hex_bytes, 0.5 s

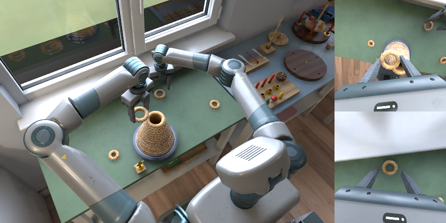R 4 1074 860, 0 100 -1, 96 0 29, 82. L -80 862 559, -1 100 0, 61 0 79, 73. Base. Camera 1131, 3 83 55, 100 -4 0

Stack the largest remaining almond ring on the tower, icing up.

8028098028008008005BA6489688E0800800800742800800800
